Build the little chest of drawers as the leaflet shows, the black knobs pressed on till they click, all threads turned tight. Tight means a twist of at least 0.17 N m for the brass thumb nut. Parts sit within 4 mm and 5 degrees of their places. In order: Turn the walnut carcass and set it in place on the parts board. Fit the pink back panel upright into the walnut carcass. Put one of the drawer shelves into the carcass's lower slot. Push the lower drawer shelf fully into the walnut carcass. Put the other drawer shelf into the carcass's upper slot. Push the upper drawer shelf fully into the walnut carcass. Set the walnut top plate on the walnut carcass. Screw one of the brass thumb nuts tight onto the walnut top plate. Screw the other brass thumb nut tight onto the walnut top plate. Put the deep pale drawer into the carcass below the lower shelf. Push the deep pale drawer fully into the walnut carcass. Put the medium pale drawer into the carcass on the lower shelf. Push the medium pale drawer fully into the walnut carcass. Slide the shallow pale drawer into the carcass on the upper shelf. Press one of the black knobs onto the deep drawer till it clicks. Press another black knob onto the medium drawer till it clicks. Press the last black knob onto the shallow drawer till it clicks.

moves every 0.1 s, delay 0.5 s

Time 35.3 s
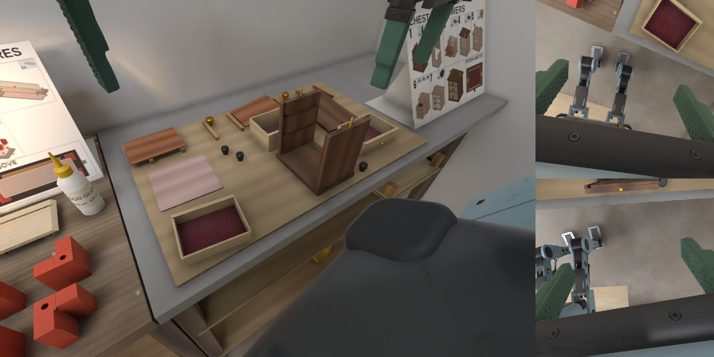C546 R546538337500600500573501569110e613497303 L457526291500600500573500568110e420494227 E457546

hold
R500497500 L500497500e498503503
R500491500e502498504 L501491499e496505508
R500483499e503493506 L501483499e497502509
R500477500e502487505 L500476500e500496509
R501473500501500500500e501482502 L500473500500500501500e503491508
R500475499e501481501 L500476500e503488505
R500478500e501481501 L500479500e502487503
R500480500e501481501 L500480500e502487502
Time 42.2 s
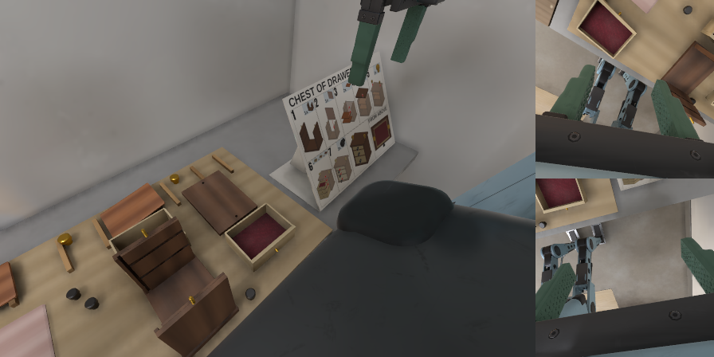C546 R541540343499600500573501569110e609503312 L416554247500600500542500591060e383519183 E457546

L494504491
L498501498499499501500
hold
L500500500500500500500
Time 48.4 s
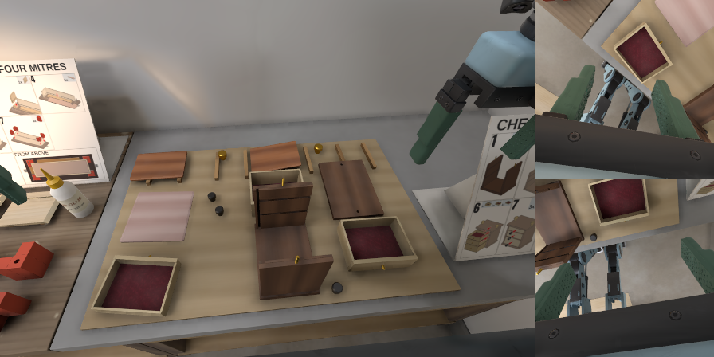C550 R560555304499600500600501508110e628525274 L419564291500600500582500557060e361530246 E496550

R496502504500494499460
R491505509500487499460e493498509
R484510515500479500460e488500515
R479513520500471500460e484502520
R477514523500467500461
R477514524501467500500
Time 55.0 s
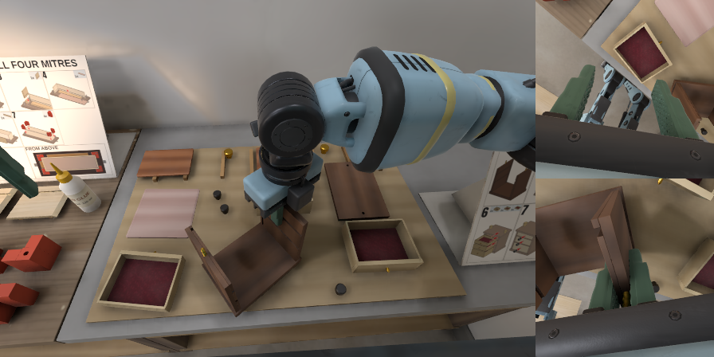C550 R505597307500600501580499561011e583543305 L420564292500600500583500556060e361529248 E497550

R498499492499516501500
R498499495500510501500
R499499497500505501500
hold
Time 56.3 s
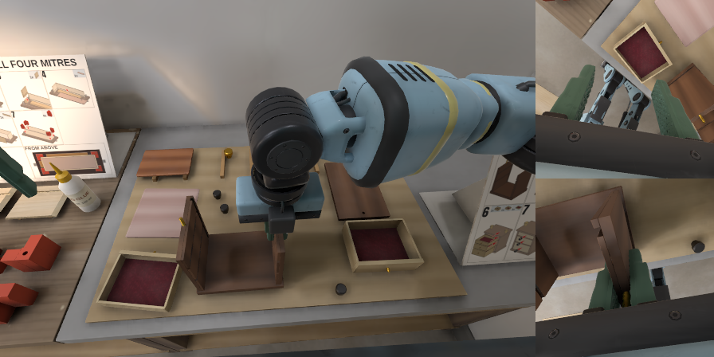C550 R503598300501600500600499508011e581543305 L421563292500600500583500556060e361530248 E497550

hold
hold
hold
R500498500
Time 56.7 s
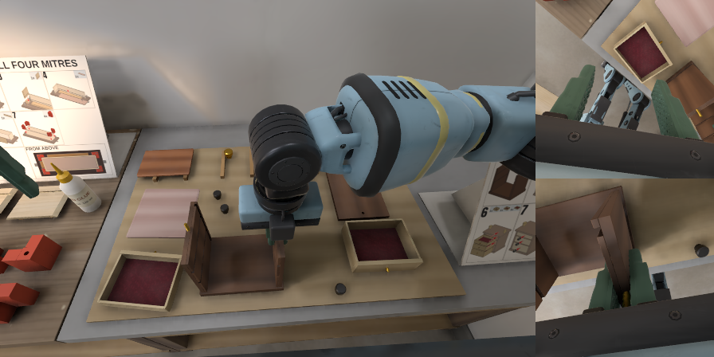C550 R504603300500600500600500507011e581545306 L420564293500600500583500556060e361530248 E497550

R500487500
R500475500
R500470500
R500470500
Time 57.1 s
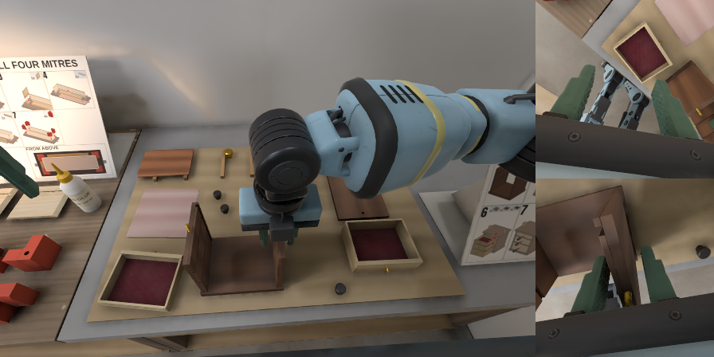C550 R504603300500600500600500507034e581546306 L421564293500600500583500556060e361530248 E497550

R499470500
R499471500
R500482500
hold
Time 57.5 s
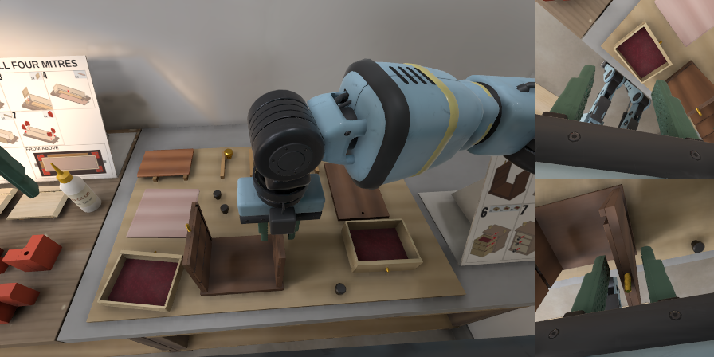C550 R504596300500600500600500507034e581543306 L420564293500600500583500556060e361530248 E497550

R500500500
hold
R500499500 L500501501500499500460
R500495500e501492499 L500507506500497501500
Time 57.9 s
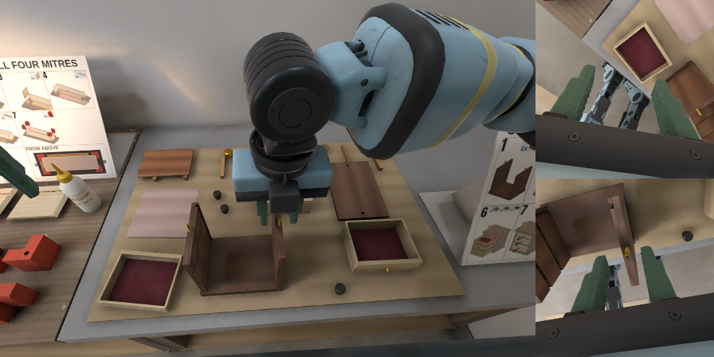C550 R504584300500600501600500507034e581536305 L420564293500600500583500556060e361530248 E497550

R501487500e502491499 L499515512500493501500
R505474500500500501500e504487497 L499525522501487501500
R509464502501499501500e508480494 L499534530502483502500
R507468505503494500500e506482495 L499538533502481503500
R501480508506487500500 L499541534502480503500
R492498511509479500500 L498543534502480503500
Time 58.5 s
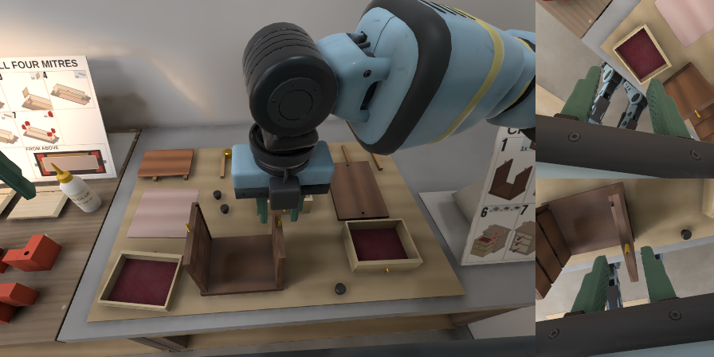C550 R504582300501600501600499507034e581534305 L421565294499600500582501557042e361530249 E497550

R484505514513473500500 L498539535503480503500
R482512515514471500500 L498541534502480503500
R482512515514471500500 L499540534502481502500e516510524
R482512514514470500500 L499540534502481502500
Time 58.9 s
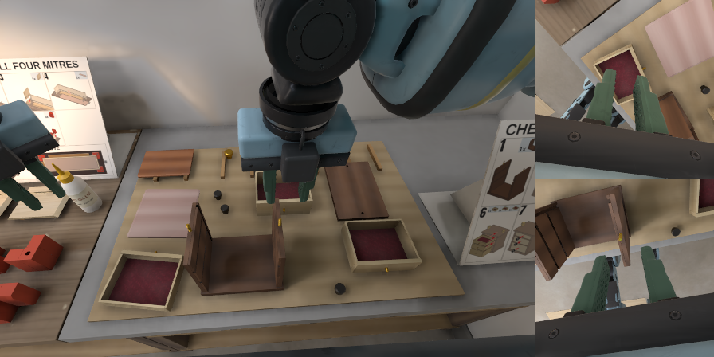C550 R506570301500600503599500511034e583528303 L420579306496600501566502575020e364533256 E497550

R481511514514470500500e498507502 L499540534502480503500
R480510514514471501500e501506501 L499540534502480503500
R481510513514471501500e502506500 L499538531503482503500
R481510513514471501500 L499530521503488502500
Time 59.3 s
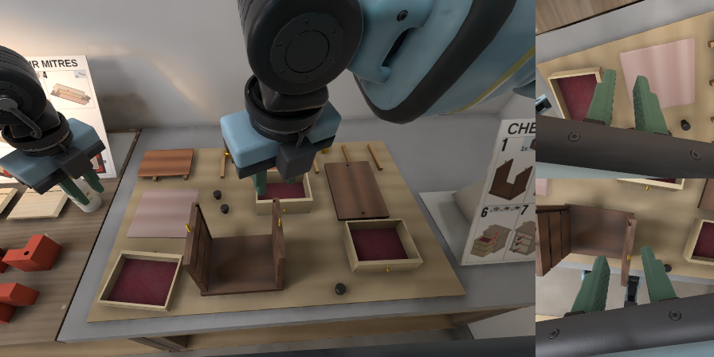C550 R501571306495598519588495546034e580528304 L419597320491600501541503591020e369539266 E497550

R481513513514471500500 L499524508
R480511512514471500500 L500512502501499500500
R480510511514471501500
R481511512514470501500
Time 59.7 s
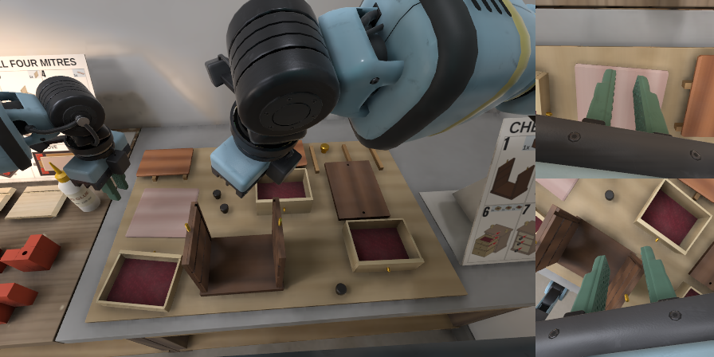C550 R492575312483592534560482578034e578531305 L419614334487599499512502599020e378544276 E497550

R481511512514470500500 L500499501500500500500
R480511511514471500500
R480511510513471501500e503507500 L500500500
R481511510513471501500
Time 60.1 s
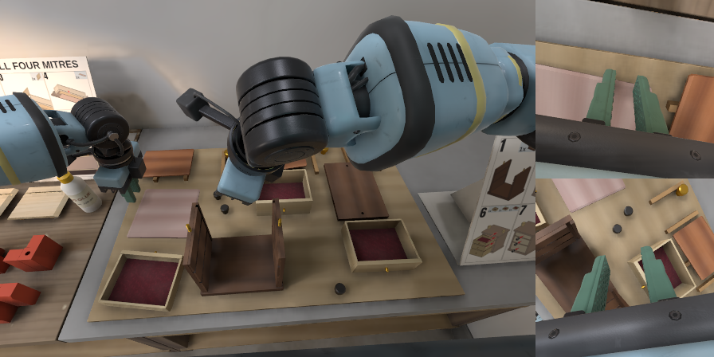C550 R483581318465584541522464591034e580537305 L419625340486599500501500600020e383550281 E497550

R482510510514471500500
R482510509514471500500
R482511508513471501500
R484510507512474501500e489495502
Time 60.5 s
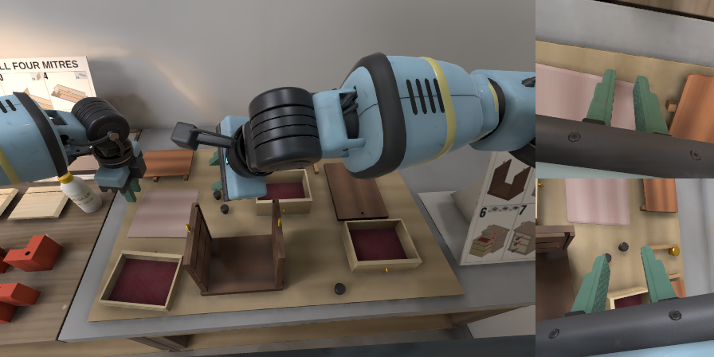C550 R474586323447575538482446582034e581542305 L419625340486599500501500600020e383549281 E497550

R486509507511477500500
R488510506511479500500
R488517505510479500500
R490526505509481500500
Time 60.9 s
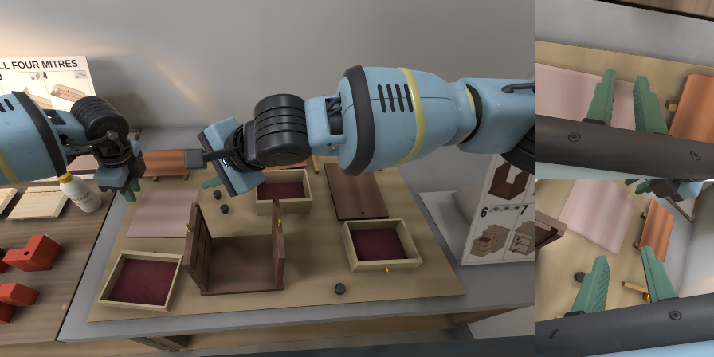C550 R466590327432569526451431554034e580543306 L419624340486599500501500600020e382549280 E497550

R494538503507487500500
R497542501504493500500e492531497
R499535499502496500500e495522497
R501523499
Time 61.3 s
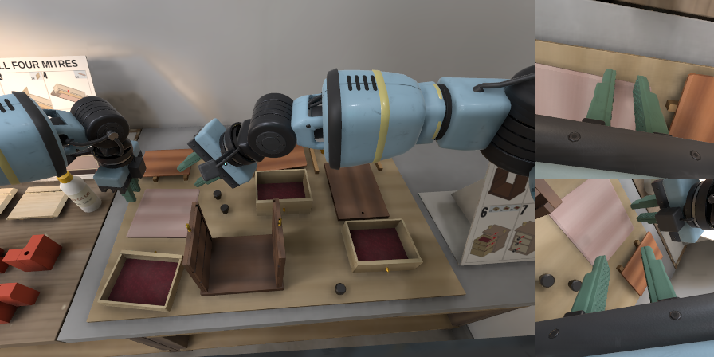C550 R460594330425565511438425522034e576545307 L419624340486599500501500600020e383549281 E497550

R500510500
R500503500
hold
hold
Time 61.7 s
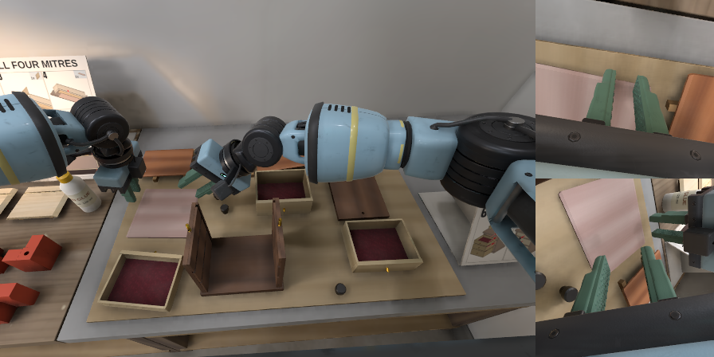C550 R456609331423564501436423501034e571559306 L419624340486599500501500600020e383549280 E497550

hold
R500499500e497486503
Re495475505
Re493475504
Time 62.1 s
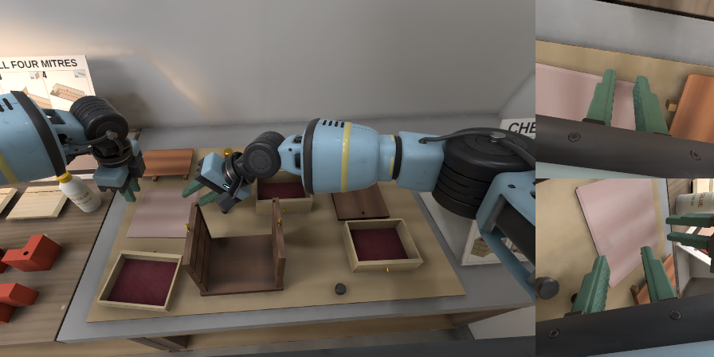C550 R456615331423564500436423500034e570563305 L419624340486599500501500600020e382549280 E497550

R500500500e493478503
Re493479502
Re492483502
R500499501e493483501
Re492486501
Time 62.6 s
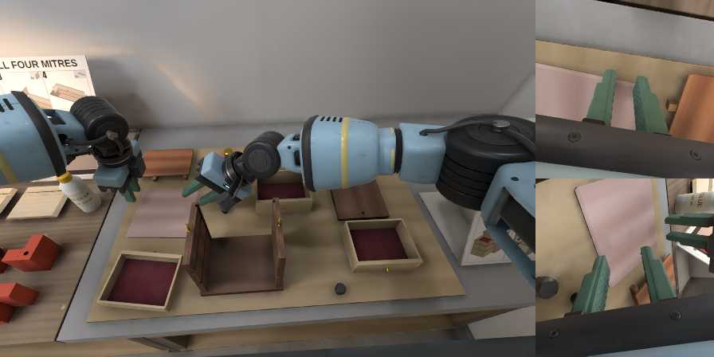C550 R456614331423564501436423500034e569558306 L419624340486599500501500600020e382549280 E497550

Re493486500
Re493489500
R500499501
R500500500
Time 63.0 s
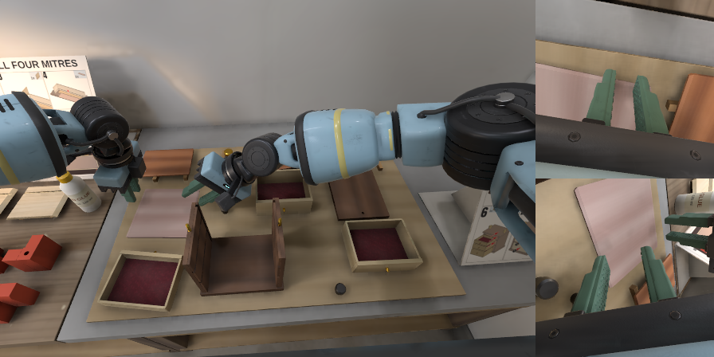C550 R456615331423564500436423500034e566549307 L419624340486599500501500600020e383549280 E497550

hold
hold
L500501500
L500506500
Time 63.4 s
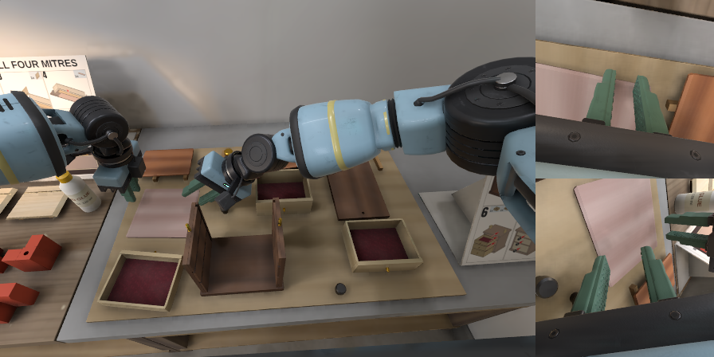C550 R456615331423564500436423500034e563543307 L419624340486599500501500600020e382549280 E497550

L499511500500500499500
L499512500
L500509500
L501507500
L500505500
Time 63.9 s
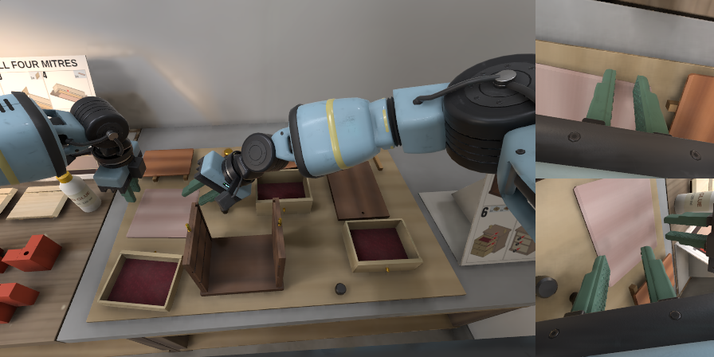C550 R456615331423564500436423500034e563543307 L419625340486599500501500600020e382549280 E497550

L500506500
L500507500
L500507500
hold
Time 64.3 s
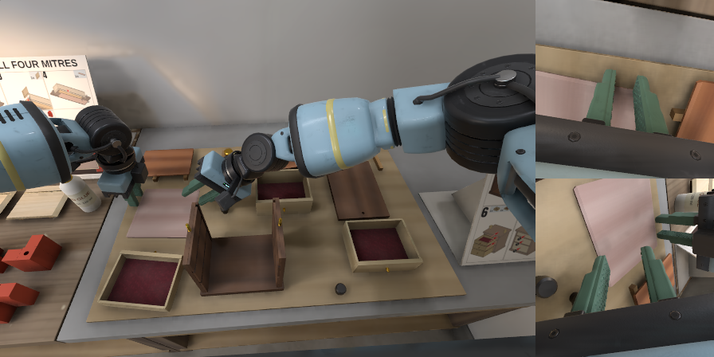C550 R456615331423564500436423500034e563543307 L419629340487599500501500600020e383552280 E497550

hold
R493507500
R487513499499500500500
R486515498e490520499
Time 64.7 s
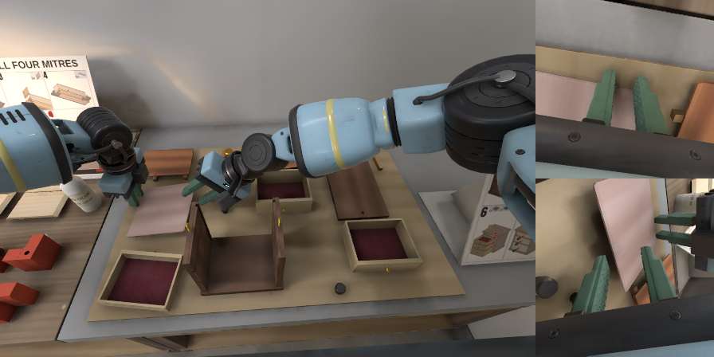C550 R456615331423564500436423500034e563543308 L419629340486599500501500600020e383552281 E497550

R487512500
R488511501
R488509501e492516498
R490503501e494511499
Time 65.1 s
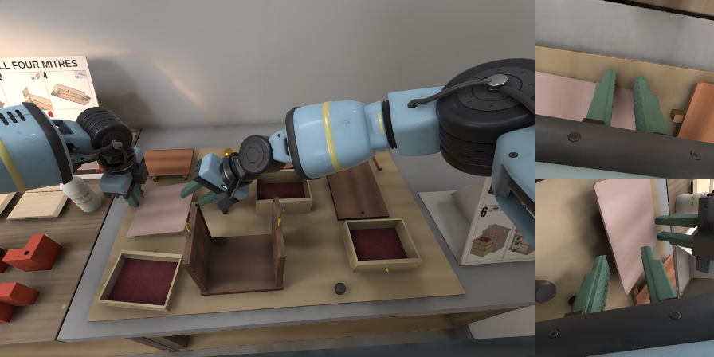C550 R454617331423564500436423500034e561544308 L418629340486599500501500600020e383552281 E497550

R492496501e495501500
R493490501e495494500
R493490501e495492500
R494488501e494491501
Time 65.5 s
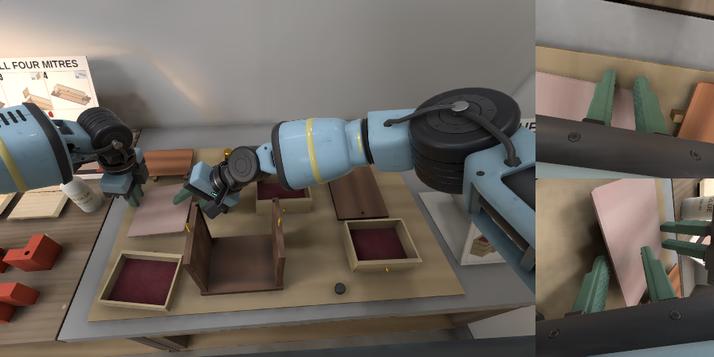C550 R449622331423564500436423500034e556552307 L419630341486599500501500600020e383552281 E497550

R494489501e496492500
R494488501e495491500
R494489501e495492500
R494488501e495492500
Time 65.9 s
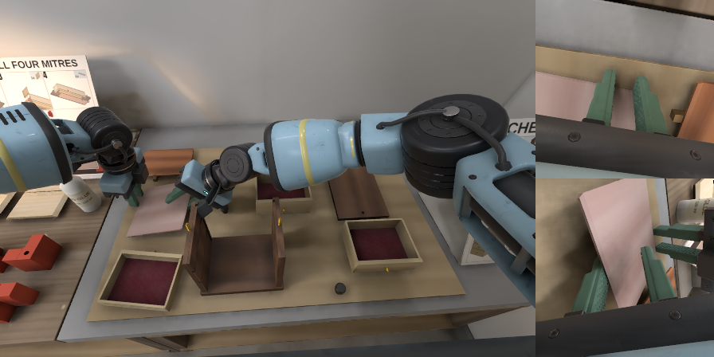C550 R445619331423564500436423500034e554553307 L419630341486599500501500600020e383552281 E497550

R494489501e495494500
R496493501e497496500
Re499498500
hold
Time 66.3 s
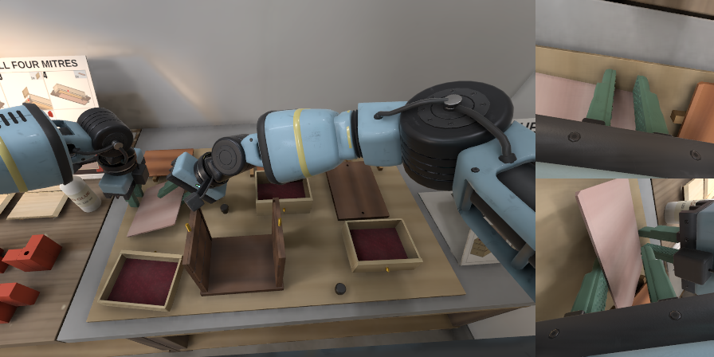C550 R443614331423564500436423500034e552549307 L419630340486599500501500600020e383552281 E497550

R500500500499500501466
hold
R500501501500500500500
hold
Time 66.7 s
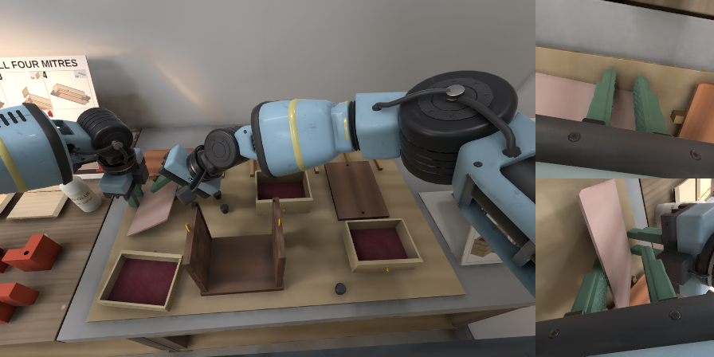C550 R441610331423564500436423500034e551546307 L419630340486599500501500600020e383552281 E497550

hold
hold
hold
hold
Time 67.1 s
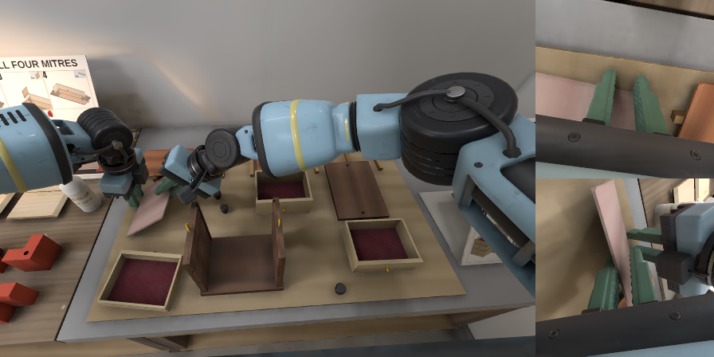C550 R441610331423564499436423501006e551547307 L419630340486599500501500600020e383552281 E497550

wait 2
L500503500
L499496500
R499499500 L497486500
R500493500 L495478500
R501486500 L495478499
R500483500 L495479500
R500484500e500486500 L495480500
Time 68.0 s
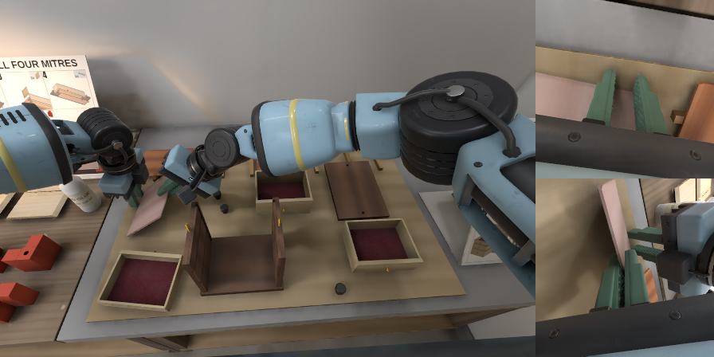C550 R441610331423564499436423501003e551547307 L419630340486599500501500600020e383552281 E497550

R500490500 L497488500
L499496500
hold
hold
